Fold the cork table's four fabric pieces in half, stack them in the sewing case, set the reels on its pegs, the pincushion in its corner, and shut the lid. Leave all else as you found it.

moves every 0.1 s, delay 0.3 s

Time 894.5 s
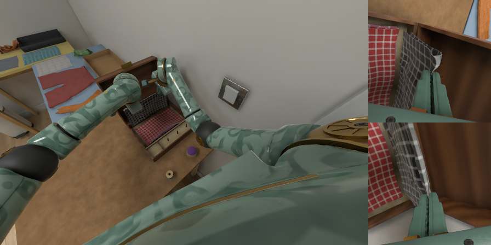C555 R464613380465586538442449563002e520593303 L433615351465586538442448563002e413569270

R505510494 L505510494
R507508492 L507508492
R509508490 L509507490
R511507488499500500500 L510508488499500499500
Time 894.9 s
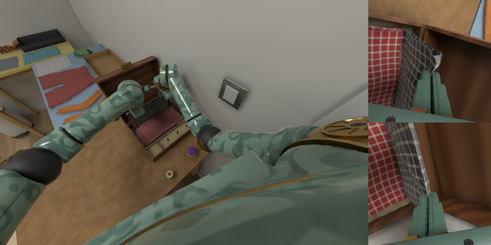C555 R465619378466586538442449564002e521596300 L434620350465586538442449563002e414571269

R512507487499500499500 L511508487
R512508487499500499500 L511508487
R511510488499500499500 L511509487499500499500
R511511488499500499500 L511510488498500499500
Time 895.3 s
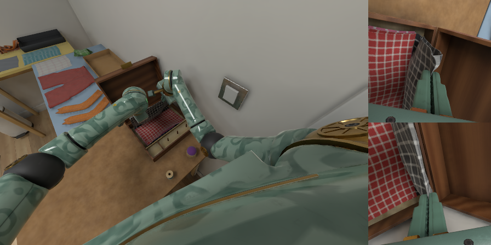C555 R469622374466586538442449564002e524600296 L438624346466586537442449564002e414574267

R511512488498500498500 L511512488498499499500
R511512488498500498500 L511513488498500498500
R510511489498500498500 L510512489498500498500
R510511489498500498500 L509511489498500498500
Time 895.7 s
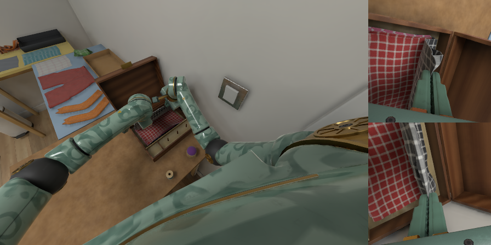C555 R474627369467587536441451565002e528604291 L443628340467587536441451565002e414578265

R509511490498500498500 L509510490
R508510491 L508510491498500499500
R507510492498500499500 L507510491498500498500
R507510492498500498500 L507509492498500498500
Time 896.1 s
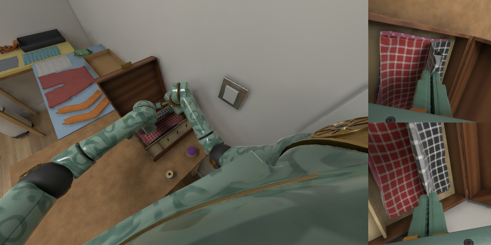C555 R478632364470589533440455566002e532606288 L447634336470589533440455566002e416581264

R507509492498500498500 L507509492
R507508493 L507509492499500499500
R507508493499500499500 L506509493498500498500
R506508494498500498500 L506508494498500498500
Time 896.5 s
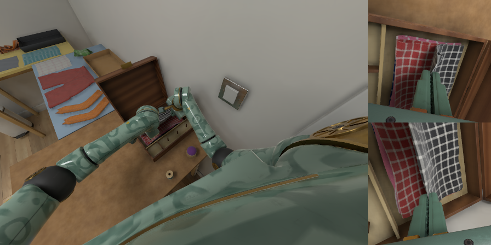C555 R482637360472591531439458567002e534608285 L450638332472591531439458567002e417584262

R505508494498500498500 L505508494498500498500
R505507495498500498500 L504507495
R503504497 L502504497
hold
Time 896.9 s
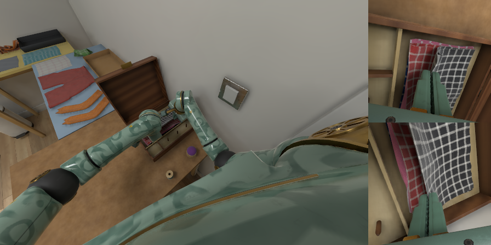C555 R484640358474592529438461568002e536609283 L453642329474592529438461568002e418585261

hold
hold
hold
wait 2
R499499500
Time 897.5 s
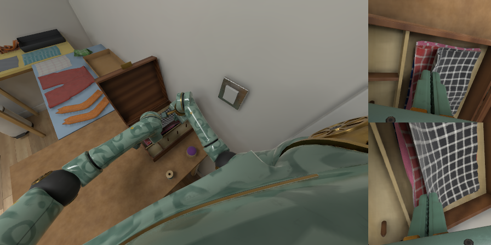C555 R485642357475593527438463569002e537610282 L454644328475593528438462568002e419586260

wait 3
R501499499500500500510 L500499500500500500510
R501499499500500500507 L500499500500500500507
hold
hold
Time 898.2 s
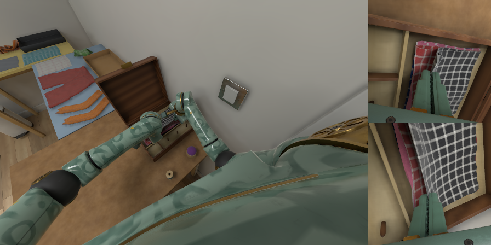C555 R485642357475593527438463569002e537610282 L454644328474593528438462568007e419586260

R500499500500500500505 L500499499500500500506
hold
R500499499500500500506 L500498499500500500506
R500498499
